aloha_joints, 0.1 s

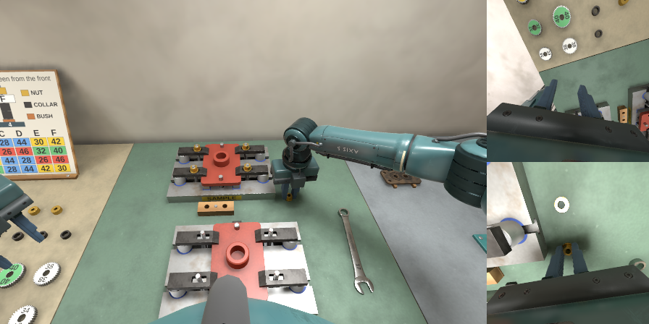R joints 74 28 -94 74 -101 75 -136, 528 -156 878, 0 0 -100, 7 -100 0, 16. L joints 78 88 -80 129 -91 89 -80, 319 355 1032, 0 0 -100, 86 -52 1, 41. Torso joints 474. Base. Camera 112 -4 1406, 72 -4 -69, -5 -100 0
[1.364, 1.542, -1.394, 2.260, -1.595, 1.546, -1.395, 0.37, 1.284, 0.490, -1.638, 1.296, -1.768, 1.314, -2.370, 0.15, 0.474, 0.000, 0.000, 0.000]

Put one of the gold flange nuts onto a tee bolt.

[1.364, 1.542, -1.394, 2.260, -1.595, 1.546, -1.395, 0.37, 1.292, 0.494, -1.635, 1.306, -1.764, 1.323, -2.367, 0.06, 0.474, 0.000, 0.000, 0.000]
